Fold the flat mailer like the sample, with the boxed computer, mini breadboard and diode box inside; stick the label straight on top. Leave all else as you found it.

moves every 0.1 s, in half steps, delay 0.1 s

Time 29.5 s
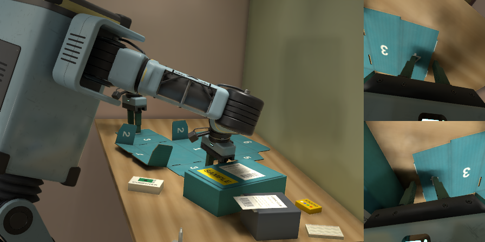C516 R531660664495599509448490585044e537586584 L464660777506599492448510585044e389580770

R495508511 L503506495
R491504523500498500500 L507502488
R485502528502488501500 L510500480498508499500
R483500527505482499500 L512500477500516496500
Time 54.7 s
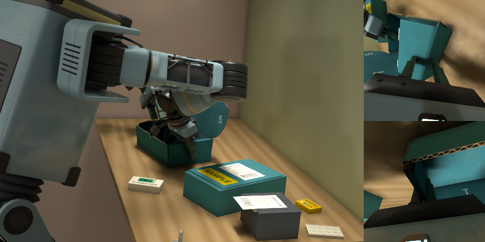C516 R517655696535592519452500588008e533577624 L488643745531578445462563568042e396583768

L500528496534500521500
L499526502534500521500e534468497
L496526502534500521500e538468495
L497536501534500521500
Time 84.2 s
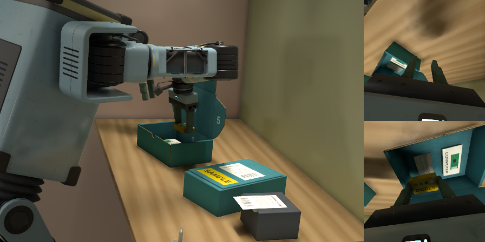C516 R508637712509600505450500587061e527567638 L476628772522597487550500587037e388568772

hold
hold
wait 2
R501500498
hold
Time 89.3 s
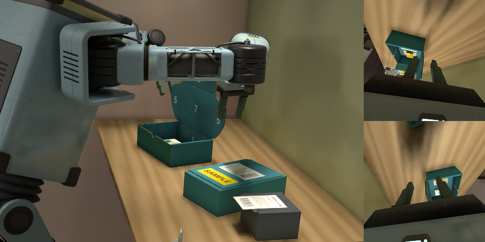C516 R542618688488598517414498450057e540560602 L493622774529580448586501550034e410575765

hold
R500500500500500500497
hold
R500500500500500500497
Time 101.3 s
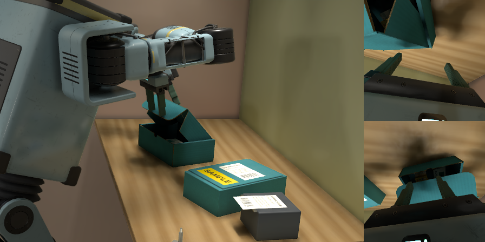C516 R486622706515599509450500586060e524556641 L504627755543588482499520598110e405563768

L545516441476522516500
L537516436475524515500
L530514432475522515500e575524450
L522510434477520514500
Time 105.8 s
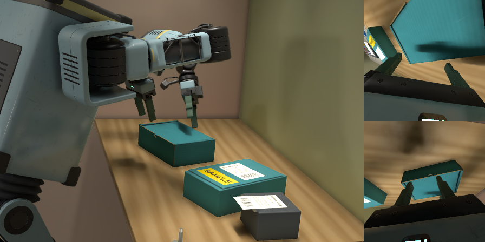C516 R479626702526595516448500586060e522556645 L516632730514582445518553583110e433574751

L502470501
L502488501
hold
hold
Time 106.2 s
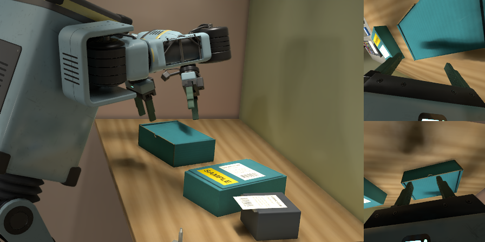C516 R479626702526595516448500586060e522556645 L516628730514582445518553583110e433572751

hold
B496503493
B489508478
B481514460
R494498499 B474520446
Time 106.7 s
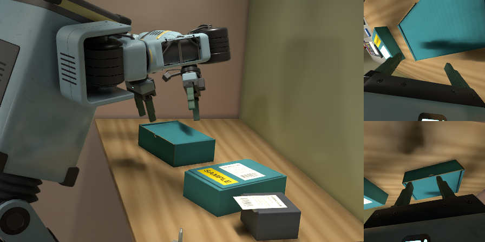C516 R479626700526595515451500587060e520556642 L517628727512582444520553582110e434572750

B470523437
B469524435
B471522440
B476518450
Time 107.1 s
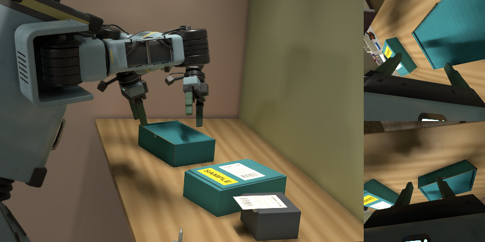C516 R473625686529595510467500594060e504556622 L516628706503582443534553578110e439572744

B484512465
B493505484
hold
hold
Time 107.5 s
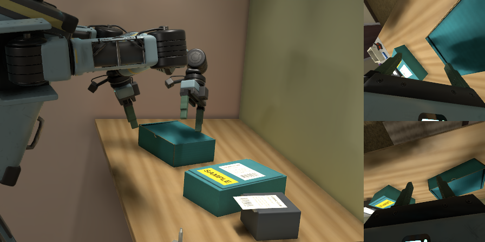C516 R469625678530595507478500597060e493556611 L513627694496582443543553573110e441572740

hold
hold
hold
hold
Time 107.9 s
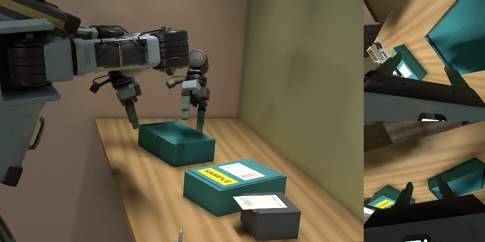C516 R470626678530595507477500597060e493556611 L514628694497582443542553574110e441572740

hold
R516502492500494498466 L501496513506490501460
R537502482503488495500 L500492527512480503460
R565504468507480489500 L499488537516472504460
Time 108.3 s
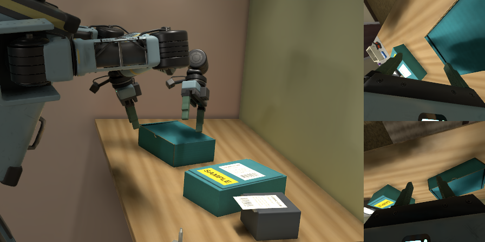C516 R472626677531595508474500597050e494556607 L514627696499584445538551577093e440570742

R588506457510472486500 L501488539518470504460
R598506451510468484500e519494394 L500486541518468504460
R600506452510468484500e514494390 L500488541518468504473
R597506453510468484500e505500390 L500486543518468504500
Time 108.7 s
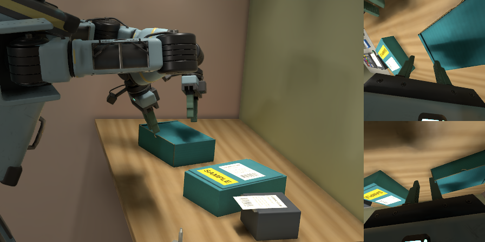C516 R488627670536591520458497591026e498555592 L514625703506589455521542588042e437566747

R596508451510468484500e498506388 L498488543519470505500
R596502451509470481500e491502397 L500482543520470503500
R591506448506470483500e487506408 L498490543518468504500
R578506447504472482500e483506416 L498488545518468504500
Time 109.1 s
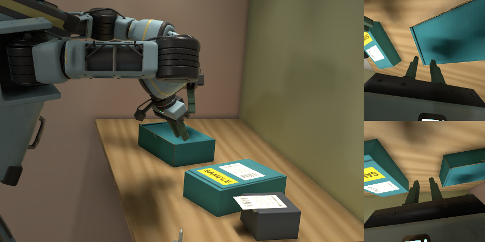C516 R511629658541584537435498576026e497556564 L514622713513595473495528596030e434558751

R567502444501476480500e480502427 L498482543518468504500
R552508438495480478500e480502436 L496486542519468507500
R540508434491482475500e479502442 L496488542519470505500
R527506430486486472500 L498486543518470504500
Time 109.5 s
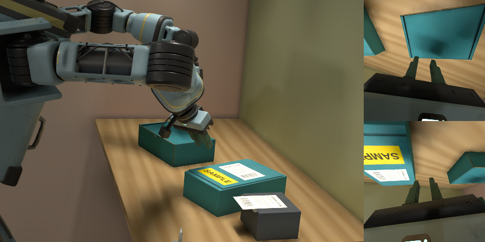C516 R524630645546577544423509563026e493556549 L513619723515598489471515595030e433551751

R515502428484490472500 L496484542518468504500
R506504423480492471500 L495488538518472504500
R500504422478494470500 L497488532514478503500e502476490
R498506421478496470500e466528445 L499494520508486502500e504484493
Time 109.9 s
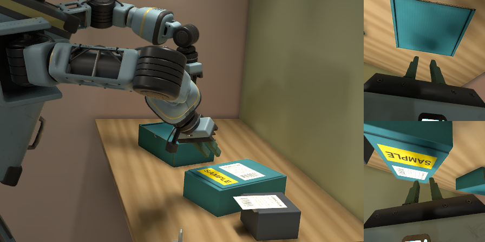C516 R527630631557572540422530555026e489558540 L513616731513599503453503588030e433548750

R498504423479496468500 L501496506
R496504421479496468500e456532442
R496502423479494468500e452528441
R496502421478494470500e447526444
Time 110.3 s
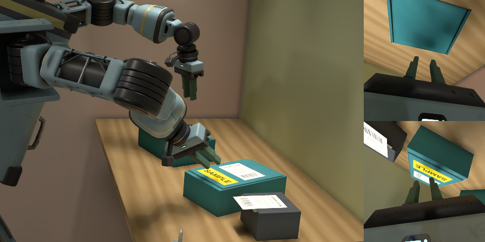C516 R527631614571563531431556545026e480564528 L513615733512599507447500585030e433546749

R496504421478496470500e447524448
R498502423479496468500e446518452
R495504425479494468500e443516456
R496500423479494468500e440510457
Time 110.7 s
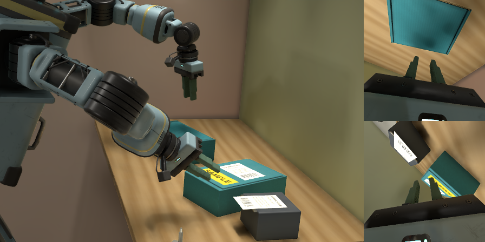C516 R526632596584548525446579530026e466569514 L513615733512599507448500585030e433546749

R495502425478494470500
R501506434479494468500
R512512449479494468500
R528524470479494468500
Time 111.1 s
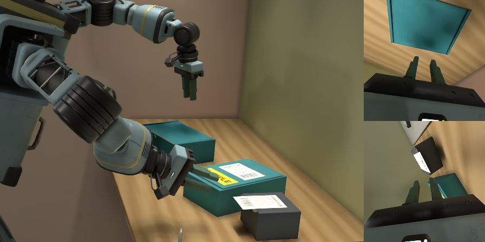C516 R525632582592533522463591516026e458570509 L512615733512599507448500585030e433546749

R541532491478494470500
R542532504481496475500
R533526508488498481500e534532531
R517514506495498488500e517520516
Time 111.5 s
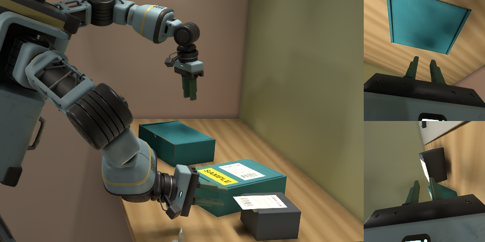C516 R534639578596515522485599499026e466576515 L513615733512599507448500585030e433546749

hold
hold
hold
hold
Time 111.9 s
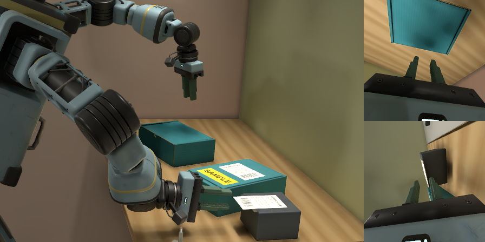C516 R535640579597512523488599497026e467577516 L513615733512599507448500585030e433546749

hold
hold
L500500498
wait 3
R521510505
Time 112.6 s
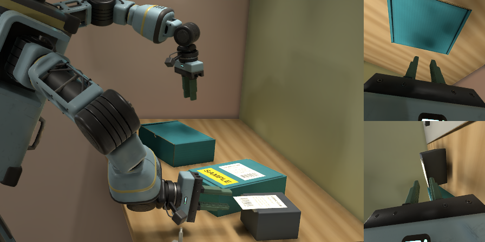C516 R535640579597512523488599498026e467577516 L513615733512599507448500585030e433546749

R542518512500502500490
R542514512 L502502500
R531506507
hold
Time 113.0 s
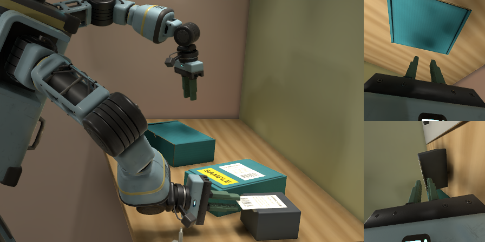C516 R542643581597512522488599498016e471579520 L513615733512599507448500585030e433546749

R504498501
hold
R502500500500500500484
hold
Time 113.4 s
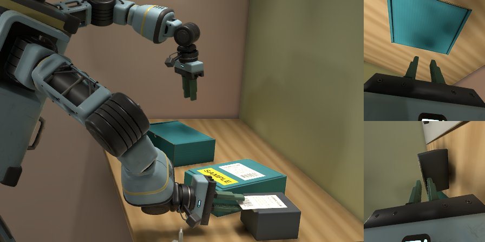C516 R543643581597512522488599498016e471579520 L513615733512599507448500585030e433546749

hold
hold
R498500500
R498486500
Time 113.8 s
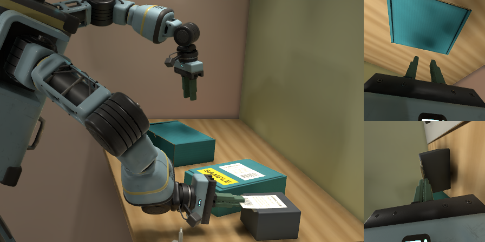C516 R544642581597511522490599498000e471579520 L513615733512599507448500585030e433546749

R496462499498498501500 L500498500
R490434500498496501500
R479432518500496502500
R474450549500494500500
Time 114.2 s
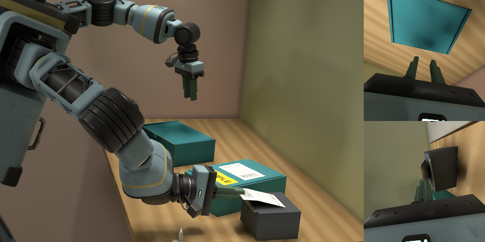C516 R543634581597512523488599497000e467576516 L513615733512599507448500585030e433546749

R471476577500492500500e527502523
R467492595500492500500e549514546
R463498602500494498500
R463502604500494500500
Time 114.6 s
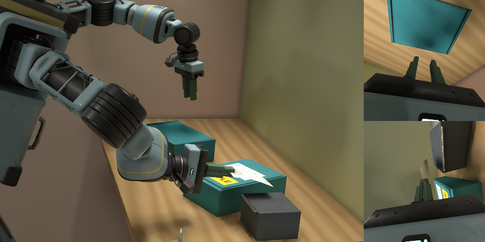C516 R536627596595512528488599497000e471575519 L513615733512599507448500585030e433546749

R463500604500494500500e553530570
R463500604500492500500e552528576
R463502604500492500500e547530581
R465500603500494500500e539532585
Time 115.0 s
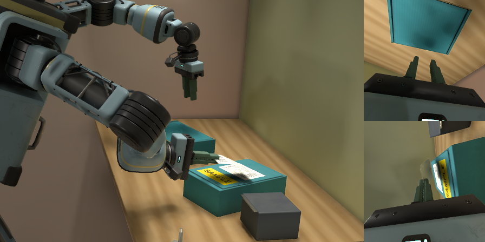C516 R527627621593512533488599496000e485583539 L513615733512599507448500585030e433546749

R465498603500494500500e535532588
R463500602500494500500e530532591
R461502604500492500500e523532594
R463498604500492500500e516528596
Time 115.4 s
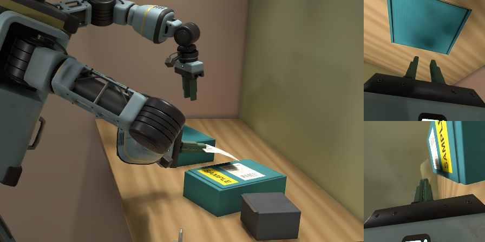C516 R520627640592513537489599495000e490589553 L513615733512599507448500585030e433546749

R463500604500494500500e510526597
R463500602500494500500e504524597
R463500602500492500500e498522594
R463500602500492500500e494520593
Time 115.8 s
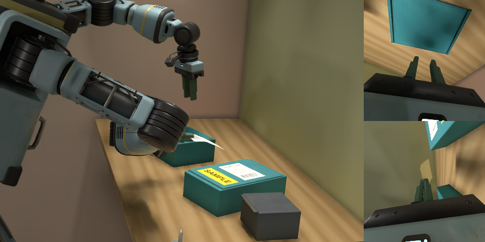C516 R513627663590512541489599494000e493594574 L513615733512599507448500585030e433546749

R463500602502494500500e488516594
R463500602502494500500e482514592
R463500602500492500500e477512589
R463502602498492501500e471510586
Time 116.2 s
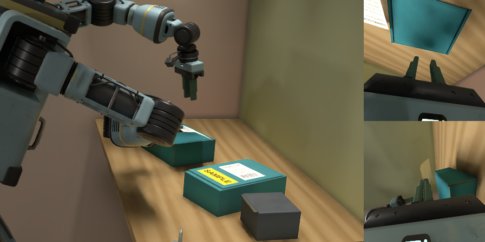C516 R505627685588512546489599495000e490598595 L513615733512599507448500585030e433546749

R463498602500492500500e468506585
R464500600500492500500e462506581
R467500587500494500500e465504570
R477498562500496500500
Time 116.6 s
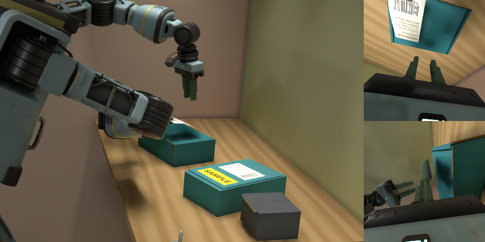C516 R496627710585512551490599493000e481600617 L513615733512599507448500585030e433546749

R488500534
R495500513
hold
hold
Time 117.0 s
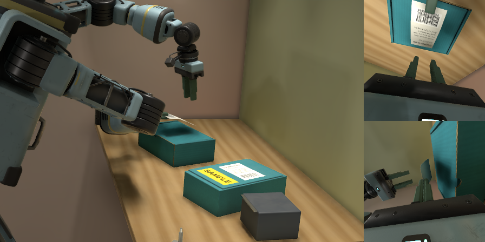C516 R494627717585512552490599493000e479600621 L513615733512599507448500585030e433546749

hold
hold
R500516498 L501514496
R499532498 L502532492
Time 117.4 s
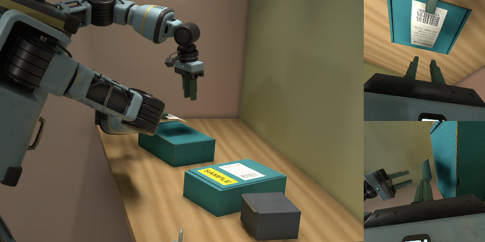C516 R494627717585512552490599493000e479600621 L513615733512599507448500585030e433546749

R495538497 L499550485
R495532497 L496558483
R495532497 L494568482500498500500
R496528499 L496572483e511528490
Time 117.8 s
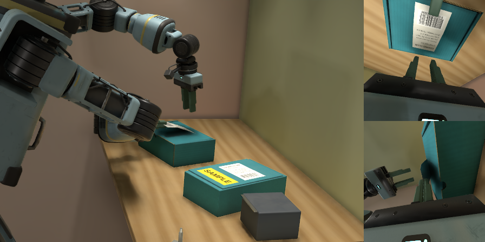C516 R493636716585512552490599493000e476605620 L512628729512599507447500585030e435553748

R496516499 L497568487
R498504500 L497556493
L496546499
R500500500500500500514 L498532501
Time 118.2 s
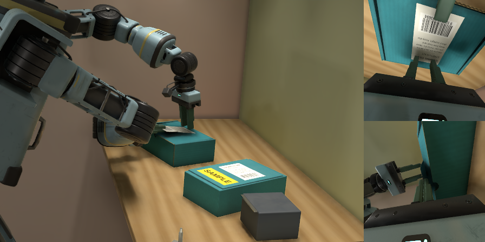C516 R492638716585512552490599493000e475606621 L512640728512599507447500585030e437557747

R500496498 L500518500
R499492498
R486494490e507494497
R470496480
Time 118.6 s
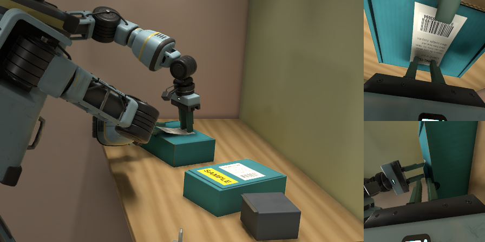C516 R491637715584512552490599494014e475605620 L511641728512599508447500585030e437559747

R453496464
R447492448 L500512500
R477486431500500500500e525500457 L495498497
R516482417e542484436 L487486493
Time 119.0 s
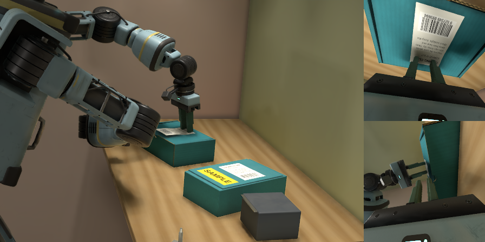C516 R481636706584512552490599493014e476607617 L511641728512599508447500585030e437559747

R538478408e550476419 L473484483
R543476405e547474413 L461492474
R544478408e542472409 L464512477
R543478414e533468411 L480524489
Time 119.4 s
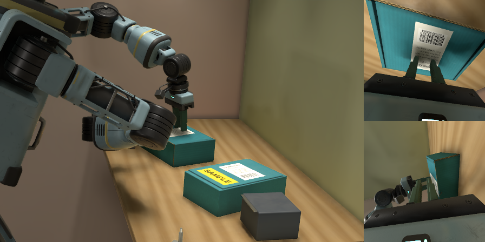C516 R489631686584512552489599493014e486603601 L505640723512599507447500585030e435556750

R534484434e522474431 L493522496
R523490456 L499510498
R511496480 L493498496
R503498495 L486484490
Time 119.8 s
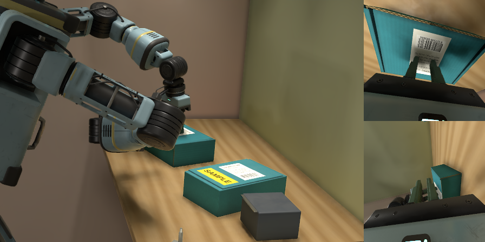C516 R495628673584512552490599493014e491598586 L504642723512599508447500585030e434556750

L471482483
L460492476e487480511
L466514480e495492505
L482524488
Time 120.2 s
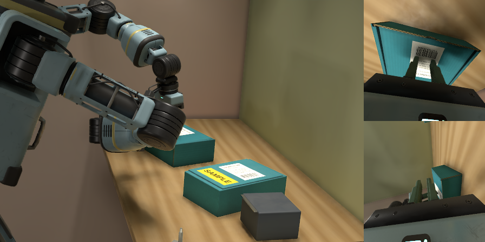C516 R495628673584512552490599493014e491597585 L497640719512599507447500585030e432553752

L493522496
L498510500
hold
hold
R502476500500500500540 L498482500
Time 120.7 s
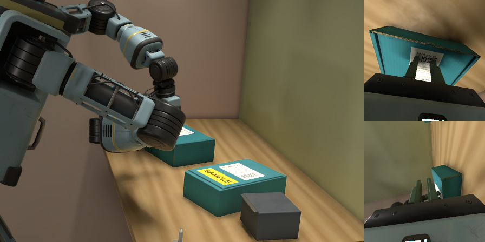C516 R495628673584512552490599493014e491598585 L496642718512599508447500585030e432553753

R502456500500500500540 L498450500500500502540
R500464500500500500540 L506412501500500500540e485452505
R498488500500500500540 L503396503500500500540e483442502
R500498500500500500540 L505390503500500500540
